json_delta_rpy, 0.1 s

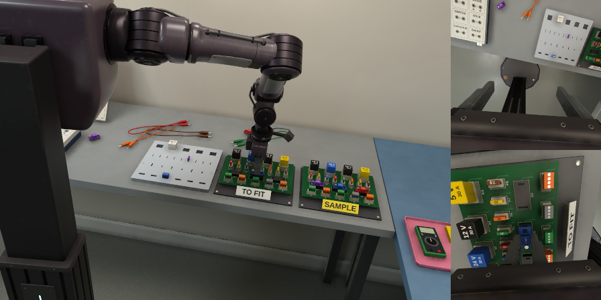R 357 -513 36, 0 0 -100, -99 12 0, 17. L 304 -52 415, 0 0 -100, 0 -100 0, 110. Base. Camera -820 -421 824, 85 1 -52, 5 -100 6

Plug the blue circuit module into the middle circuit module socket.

{"right": {"position": {"x": -0.6, "y": 0.5, "z": -4.8}, "grip": 0.00}, "left": {"position": {"x": -0.8, "y": 0.6, "z": 0.3}}}
